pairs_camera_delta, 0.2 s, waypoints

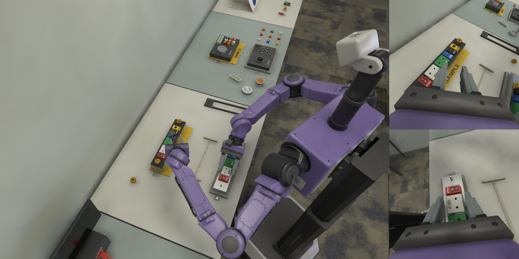R 140 176 1255, -27 95 16, -93 -30 22, 50. L -77 60 1260, -6 -29 96, 100 -5 5, 32. Base. Camera 1178, 1 -59 -80

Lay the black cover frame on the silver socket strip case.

R: position x=+1 y=-30 z=-7 rotation rx=-0.8 ry=+5.7 rz=+7.7 | L: position x=+0 y=+0 z=+0
